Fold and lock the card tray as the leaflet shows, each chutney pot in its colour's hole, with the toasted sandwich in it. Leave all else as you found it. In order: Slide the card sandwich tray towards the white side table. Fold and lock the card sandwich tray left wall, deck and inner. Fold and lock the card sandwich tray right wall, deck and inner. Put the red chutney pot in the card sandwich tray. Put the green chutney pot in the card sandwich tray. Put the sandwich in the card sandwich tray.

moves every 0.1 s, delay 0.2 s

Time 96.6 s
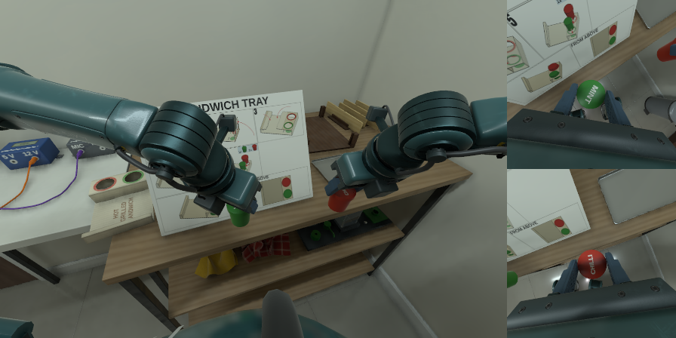C540 R546578324494590543599500514050e617514269 L492578316522590538587499451050e408520307 E506540

B479541479
B480541479
B481540479
B481539480
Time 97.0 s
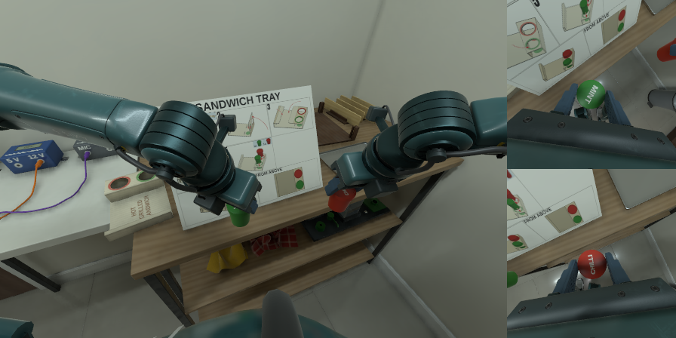C540 R546578324494590543599500514050e615514267 L492578316522590538587499451050e407520307 E506540

B481538481
B482536482
B483534483
B484533483
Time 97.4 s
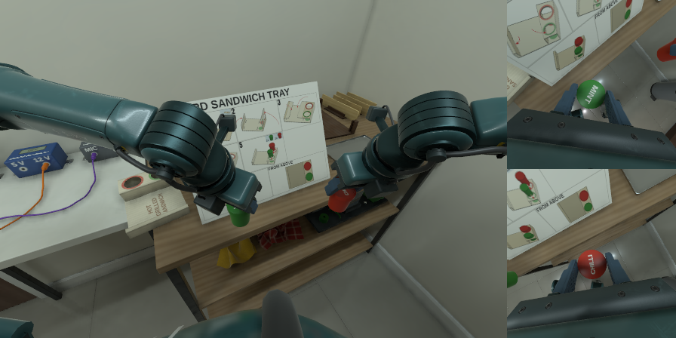C540 R546578324494590543599500514050e617514269 L492578316522590538587499451050e408520307 E506540

B484531484
B486528486
B487525487
B489523488
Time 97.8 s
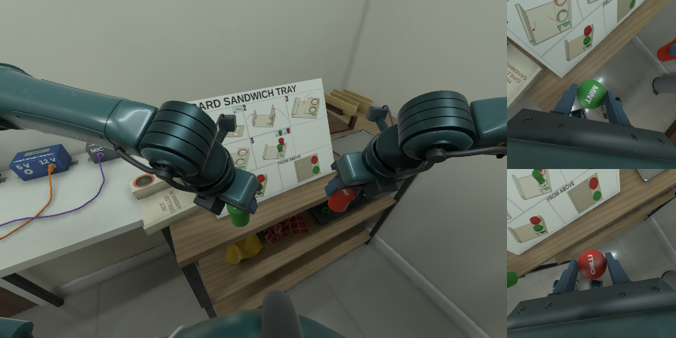C540 R546578324494590543599500515050e615514267 L492578316522590538587499451050e406520307 E506540

B490520490
B491517492
B493514493
B494511494
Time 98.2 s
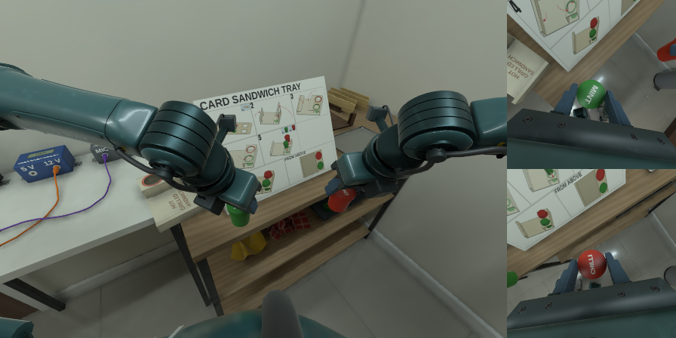C540 R546578324494590543599500514050e616514268 L492578316522590538587499451050e407520307 E506540

B496508496
hold
B500502499
B500503498
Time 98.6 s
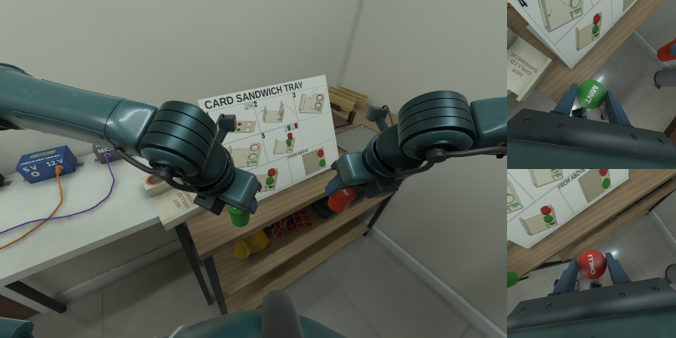C540 R546578324494590543599500514050e615514267 L492578316522590538587499451050e407520307 E506540

B500507495
B500512492
B501517489
B501521487
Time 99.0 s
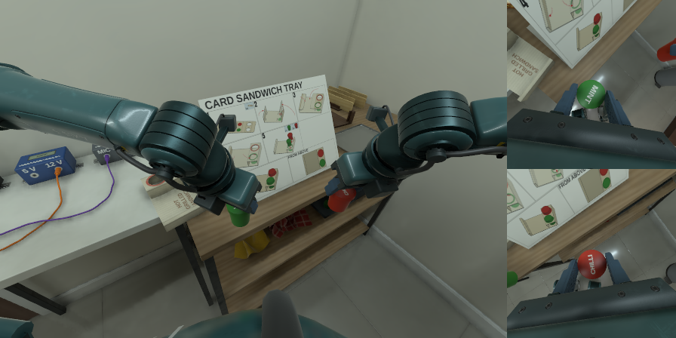C540 R546578324494590543599500515050e615514267 L492578316522590538587499451050e407520306 E506540

B501525485
B501528482
B501531480
B502534479
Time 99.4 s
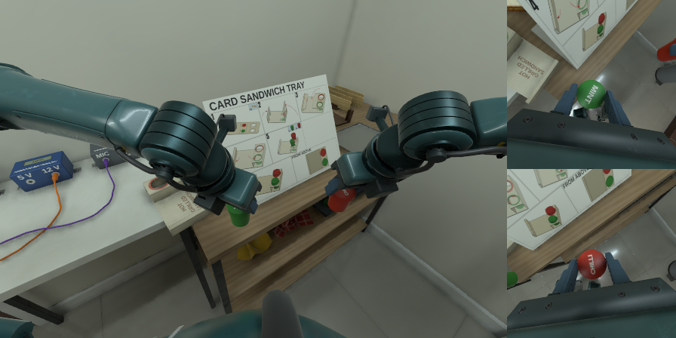C540 R546578324494590543599500514050e616514268 L492578316522590538587499451050e407520306 E506540

B502536478
B502538476
B502539475
B502539475
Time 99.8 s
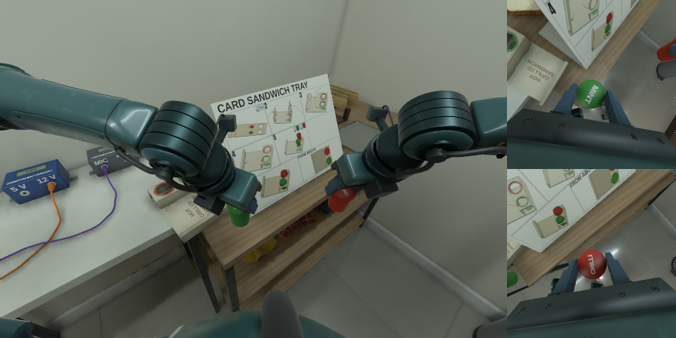C540 R546578324494590543599500514050e617514268 L492578316522590538587499451050e408520306 E506540

B502539475
B502539475
B502538476
B502537477
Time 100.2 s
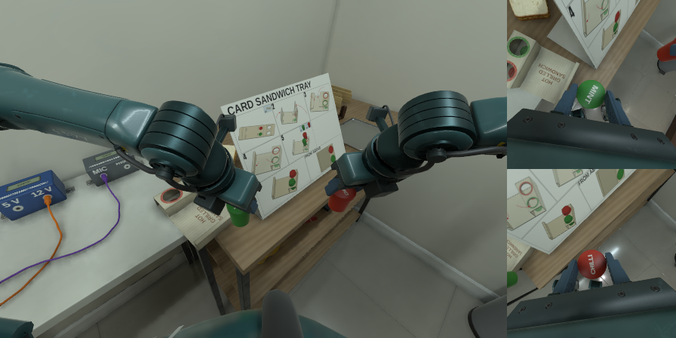C540 R546578324494590543599500514050e617514268 L492578316522590538587499451050e408520306 E506540

B502535478
B502532479
B502529482
B501526484
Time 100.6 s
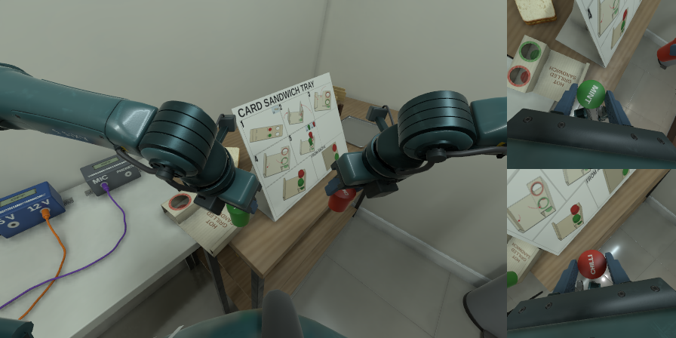C540 R546578324494590543599500514050e617514268 L492578316522590538587499451050e408520306 E506540

B501522486
B501518488
B501514491
B500509494
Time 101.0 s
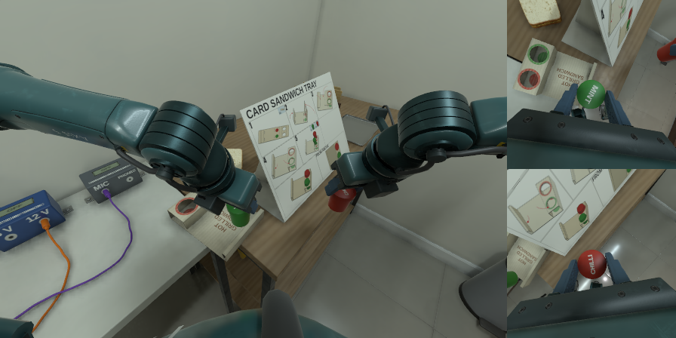C540 R546578324494590543599500514050e616514267 L492578316522590538587499451050e407520306 E506540

B500505497
hold
hold
R498500500 L499500501
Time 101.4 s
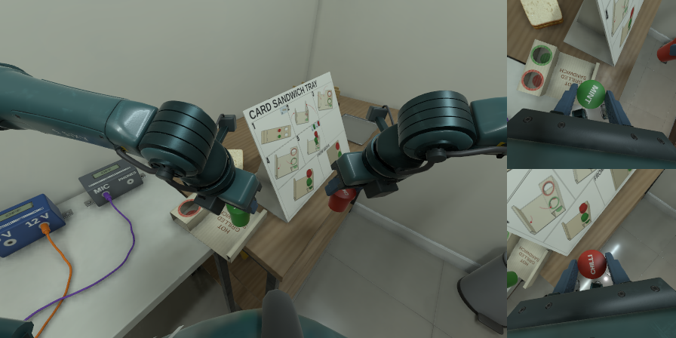C540 R546578324494590543599500514050e615514267 L492578316522590538587499451050e407520307 E506540

R488500498500496500500 L492500505500499500500
R475500496500492500500 L482500511500498500500
R459500494500487500500 L470500519500497500500
R446499492500483500500e470490528 L461500524500495500500
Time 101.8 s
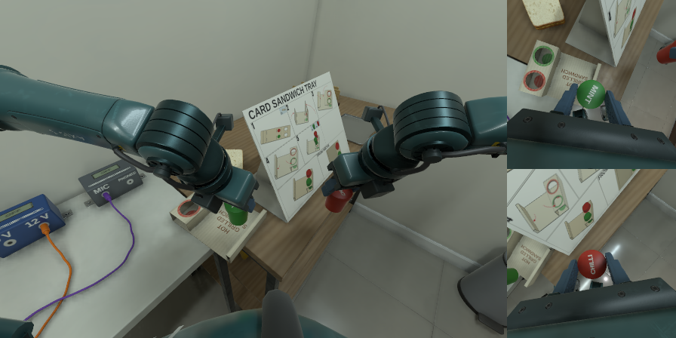C540 R543578324492590543598500518050e614514268 L490578317522590538588499452050e405520306 E506540

R436499490500479500500e461489532 L453501529500494500500
R430500489500477500500e454491533 L449501532501494500500
R427500489500476501500e451496532 L447501533501494501500
R426500490500477501500e448500530 L447500533500494501500
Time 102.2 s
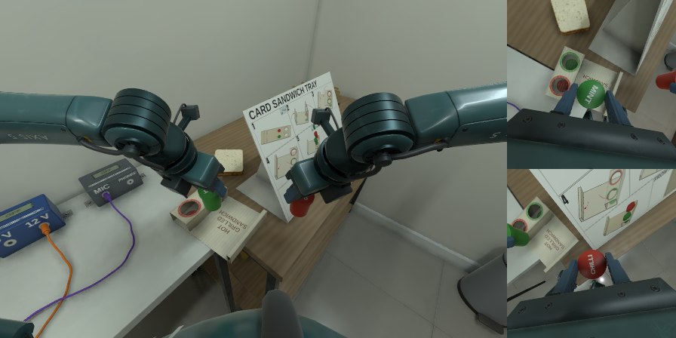C540 R520578321482590539591499543050e602510280 L473579328519590539591499458050e391525297 E506540

R428502498500482501500e443504528 L447500533500494501500
R430505508500488501500e440508524 L447500534500493501500
R432507519500494501500e437512520 L447500534501493500500
R435509525 L449500532501494500500
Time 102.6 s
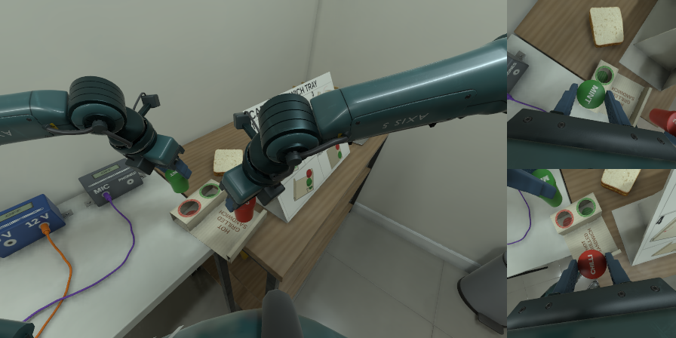C540 R489579319471590532575500567050e580510293 L451579342515590541594500466050e378531285 E506540

R445513527 L454500528500495501500
R457517525 L461500524500495501500
R472517520 L472500518
R483513515 L481500512501497500500
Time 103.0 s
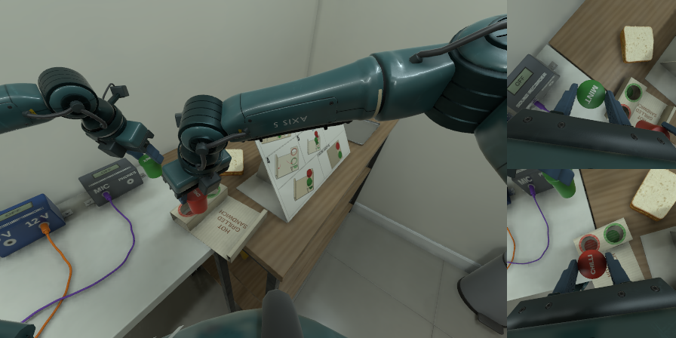C540 R464584329470590531572500569050e555516300 L431579355512590542596500474050e374534278 E506540

R493507509 L491499506
L497500502
hold
R501500500 L500500500
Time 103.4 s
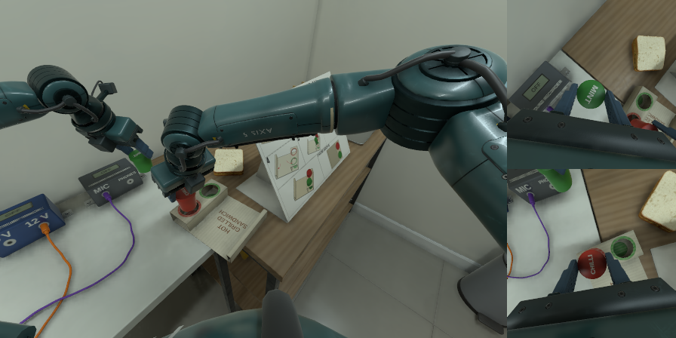C540 R458588334470590531572500569050e546522301 L424579359510590543597500477050e373535277 E506540

hold
R499504501
R498508502
R498513501
R499516500
R500519500501500500500
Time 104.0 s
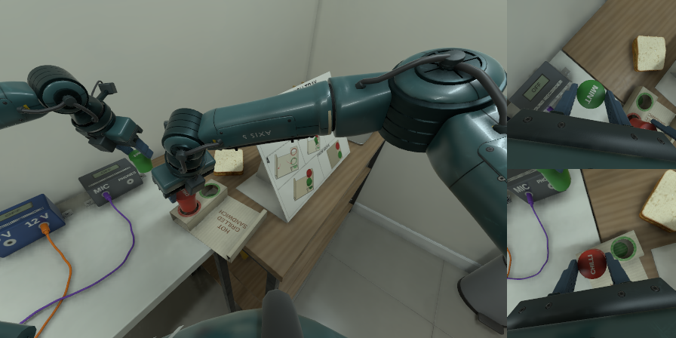C540 R457590334470590532573500569050e545523302 L424579359510590543597500477050e373535277 E506540

R500520500
R500516500
R500510500
R500505500
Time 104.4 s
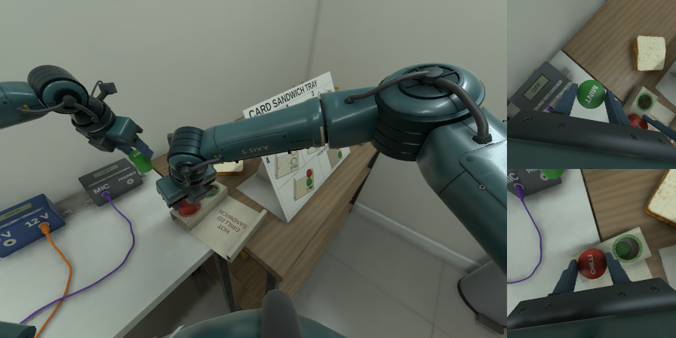C540 R457598335470590532573500569050e544527302 L424579359510590543597500477050e373535277 E506540

hold
hold
R500501500500500500522
hold
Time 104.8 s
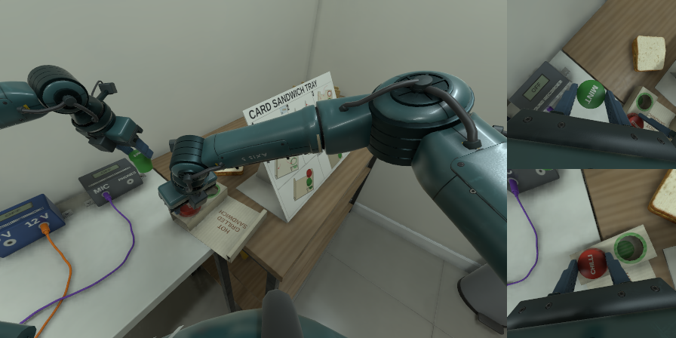C540 R457600335470590532573500569050e544528303 L424579359510590543597500477050e373535277 E506540

hold
hold
hold
hold
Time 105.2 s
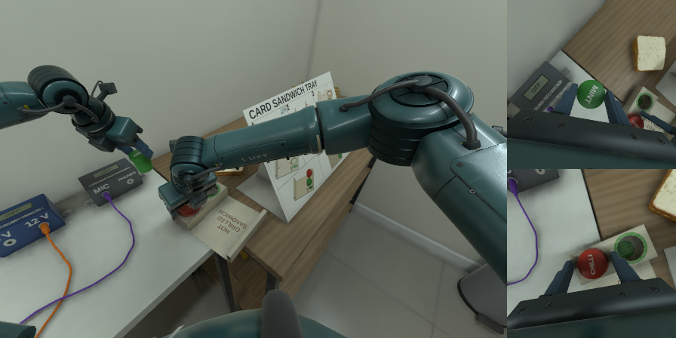C540 R457601335470590532573500569072e544528303 L424579359510590543597500477050e373535277 E506540

R501495499
R501487499
R502477498
R503468497
R515468490
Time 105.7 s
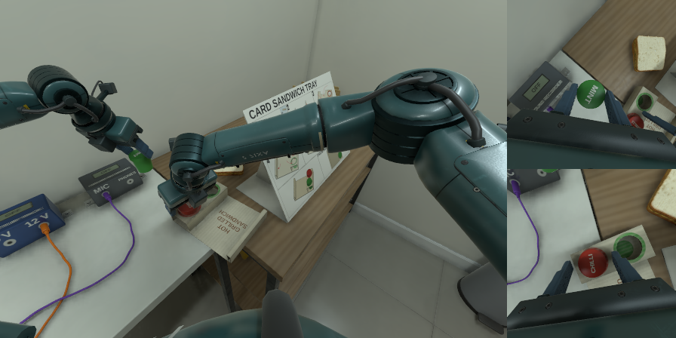C540 R457599334470590532573500569072e544527302 L424579359510590543597500477050e373535277 E506540

R536478479e537473495
R554486469 L505500499500501500500
R563488465 L513501498
R567489469499503499500 L524502496500502500500e506494510
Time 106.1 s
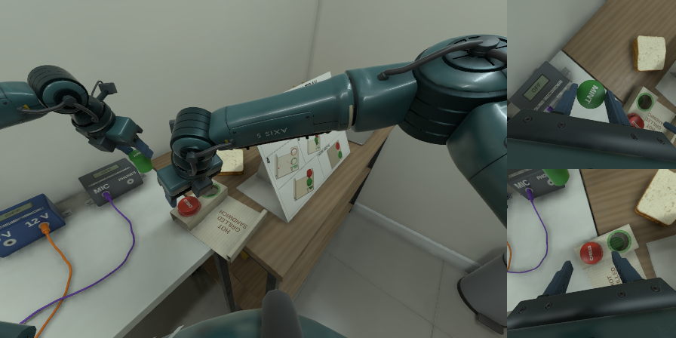C540 R464587330470590533573500569072e553518301 L424579359510590543597500477050e373535277 E506540

R570490478499508499500 L534504495500503500500
R573492490499515499500 L543505493500504500500
R575494499499520500500e559494469 L549506492499504500500
R575495505499523500500e555497465 L551506492500504500500
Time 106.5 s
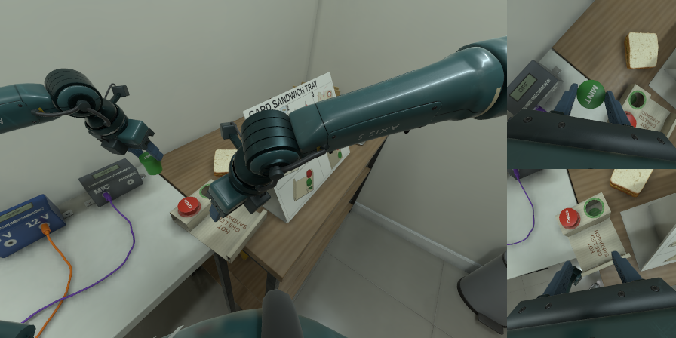C540 R491582317471590534576499565072e578510294 L433581358511590543597500474050e375533281 E506540

R572495507500523499500e550501464 L552507491500505500500
R564495506500521499500e542505466 L547510491500504499500
R551497505499517499500e532505472 L540512490
R534498503499511499500e520504481 L529513491500501500500
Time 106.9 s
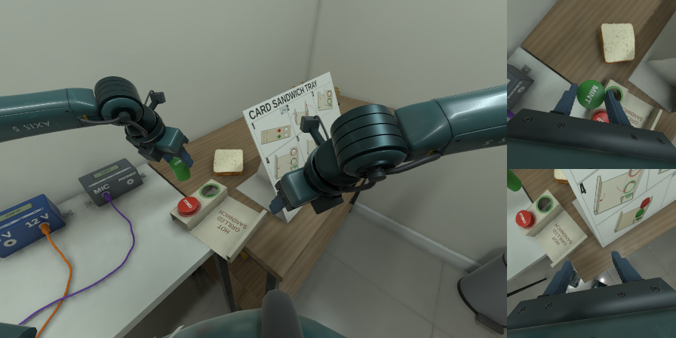C540 R521579318482590541592500540072e601509280 L453583354513590541595500469050e383531291 E506540

R516499502e509502491 L520511493
Re502500498 L511507495
hold
hold
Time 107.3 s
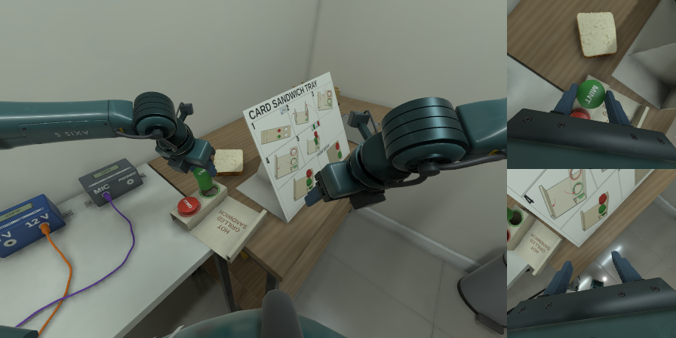C540 R536578318490590543597500524072e611511271 L467588351514590541594500467050e391531299 E506540

L500500500
hold
L501501500
L502505499500500499500
L502510498
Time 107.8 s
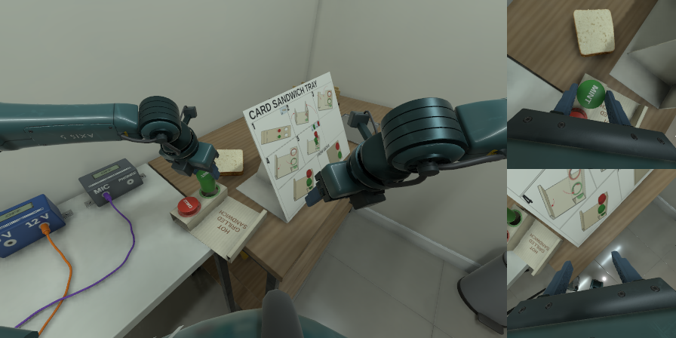C540 R537578319490590543597499524072e611511271 L468589350514590541594500467050e391531299 E506540

L501515498
L500518499
L500521500e501506502
L500519500e502503502
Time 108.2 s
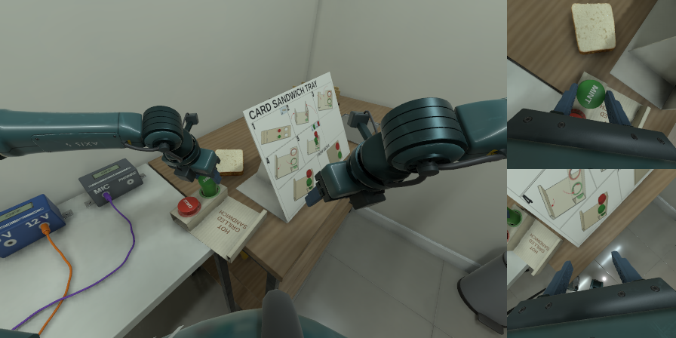C540 R537578319490590543597499524072e611511271 L468593350515590541594499467050e391533300 E506540

L500513500e502505502
L500507500e501504501
hold
hold
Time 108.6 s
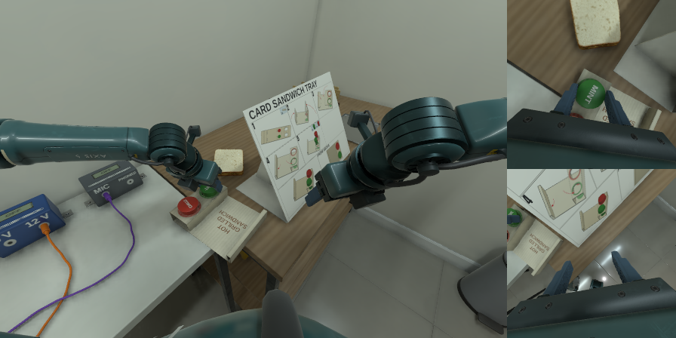C540 R537578319490590543597499524072e611511271 L468601350515590541594500466050e392536301 E506540

hold
hold
L500500500500500500500
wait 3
L500500500500500500522
hold
hold
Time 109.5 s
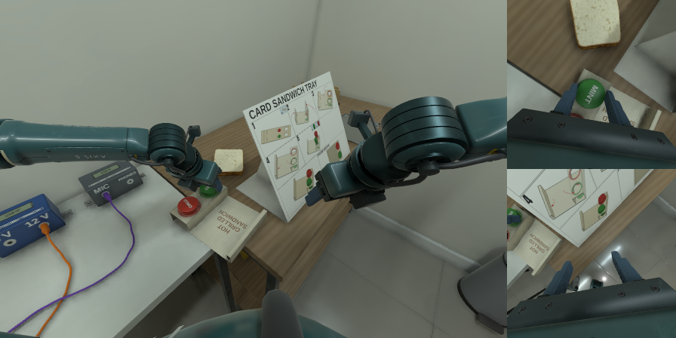C540 R537578319490590543597499524072e611511271 L468600350515590542594500466050e392536301 E506540

hold
hold
hold
L500497500
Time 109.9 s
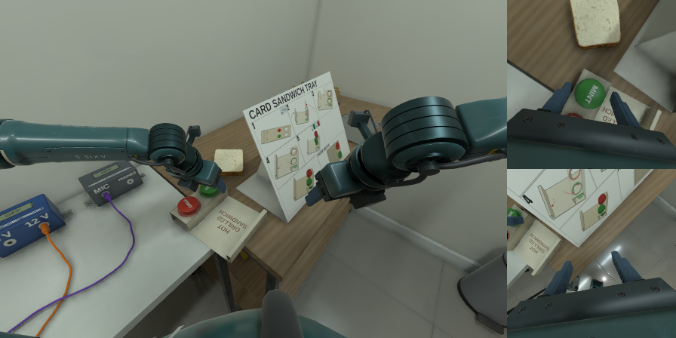C540 R537578319490590543597499524072e611511271 L468600350515590542594500466072e392536301 E506540

L499491499
L498482498
L498473497
L499472505499498501538
L499481525498493501500
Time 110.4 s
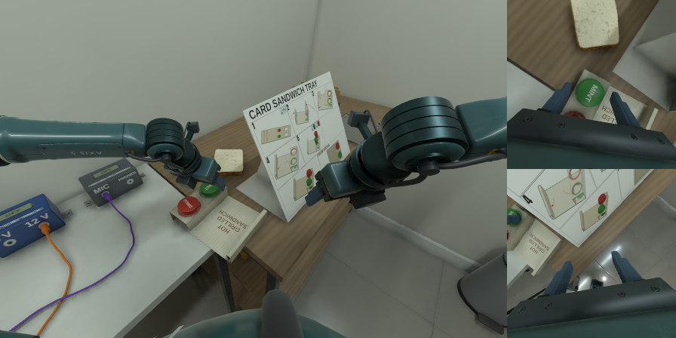C540 R537578319490590543597499524072e611511271 L468596349515590542594499467072e391534300 E506540

L500492545496487500500e524493518
L504499557496484500500e535497525
L510502558496483501500e544500528
L516507553497484501500e550504528
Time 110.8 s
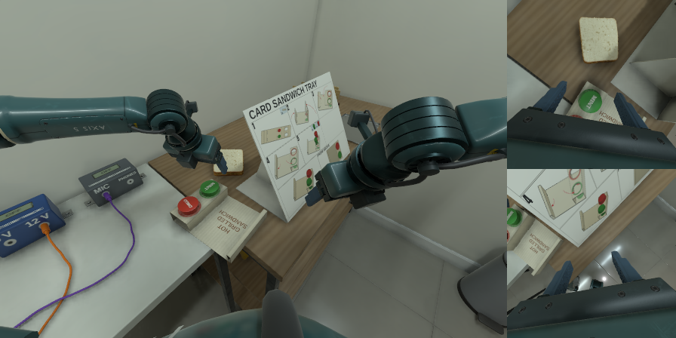C540 R537578319490590543597499524072e611511271 L468588358511591540597499476092e396531303 E506540

L518509544498486501500e547505522
L515508533498489500500
L510505523499493500500
hold
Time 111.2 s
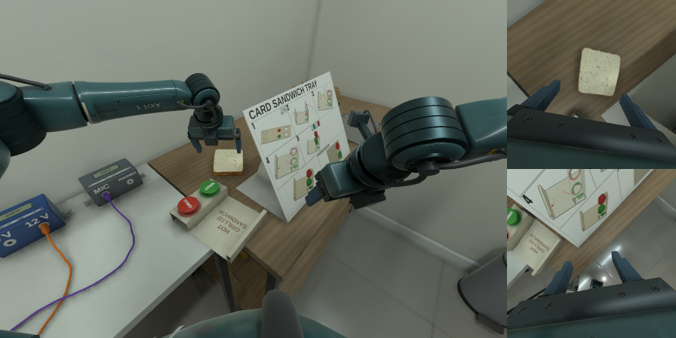C540 R537578319490590543597499524072e611511271 L473590380501593536600500498110e415532313 E506540

L501501503501499500500
hold
hold
L501509503
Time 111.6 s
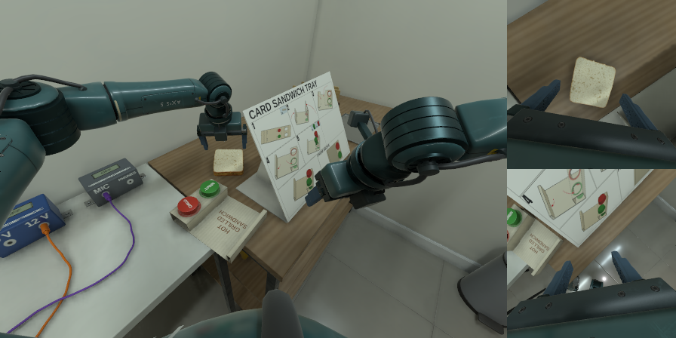C540 R537578319490590543597499524072e611511271 L476591386499594535600500504110e422533316 E506540

L502518506500501501500
L503524507
L502524508
L501525506
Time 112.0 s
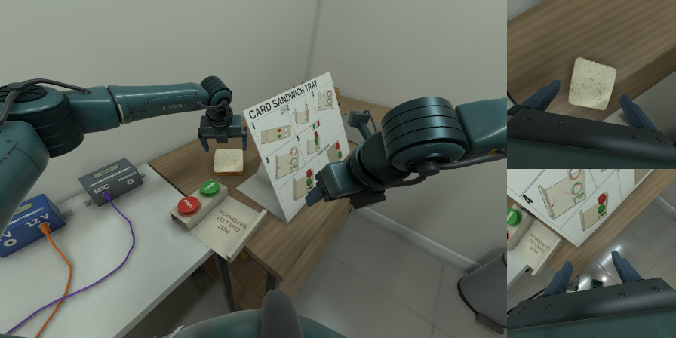C540 R537578319490590543597499524072e611511271 L476594387499593536600499505110e424535316 E506540

L500526504
L501524502
L500521502
L500514501
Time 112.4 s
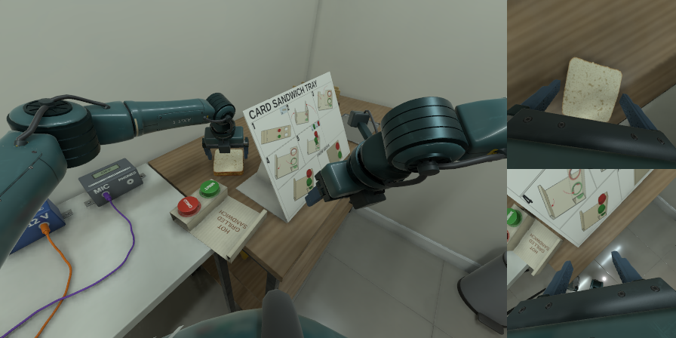C540 R537578319490590543597499524072e611511271 L477604389498593536600500504110e427541317 E506540

L500509500
hold
L500503500
hold
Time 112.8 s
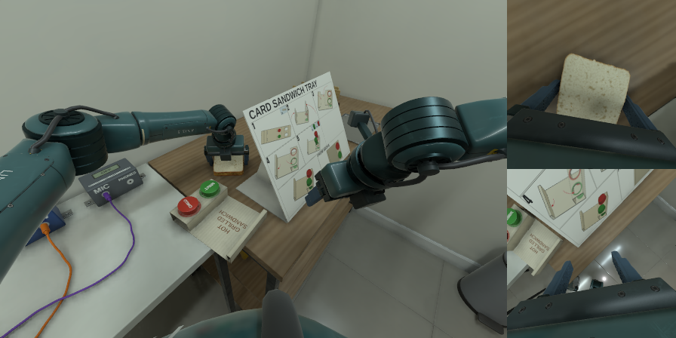C540 R537578319490590543597499524072e611511271 L477612390498593536600501504110e428544317 E506540

L500503500500501500471
hold
hold
hold
hold
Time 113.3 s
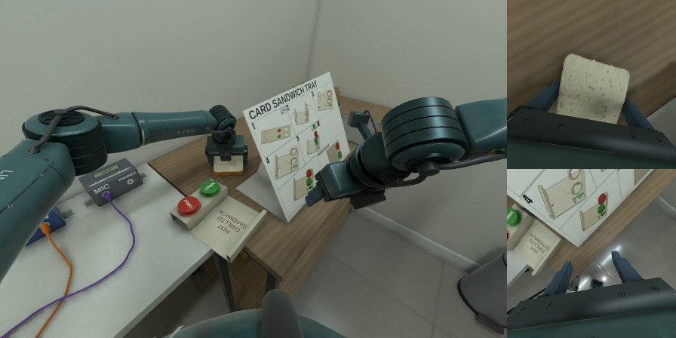C540 R537578319490590543597499524072e611511271 L477612390498593536600501503098e428544318 E506540

hold
hold
hold
L499494499
L497484498
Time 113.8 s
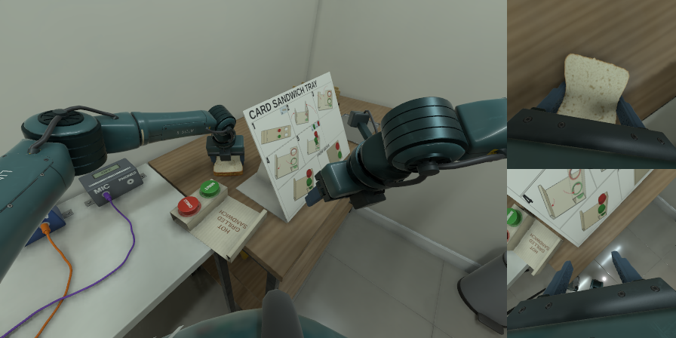C540 R537578319490590543597499524072e611511271 L477612390498593536600501503082e428544318 E506540

L494468496
L492459491
L487459479500505500500
L483467466500511500500
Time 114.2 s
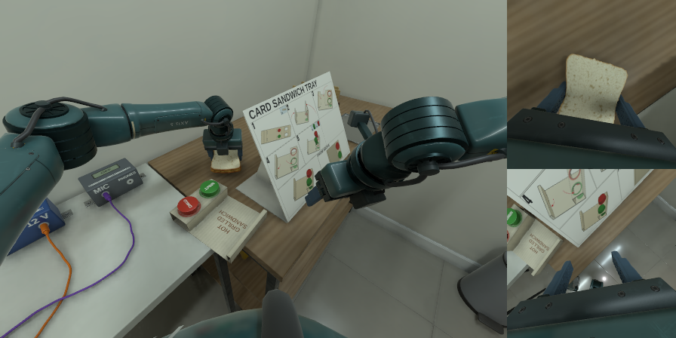C540 R537578319490590543597499524072e611511271 L475603388499593536600500503081e425541317 E506540

L479480453500517500500e449485477
L479492445500521500500e446492471
L481500441499523500500e450498469
L488501440499522500500e458501470
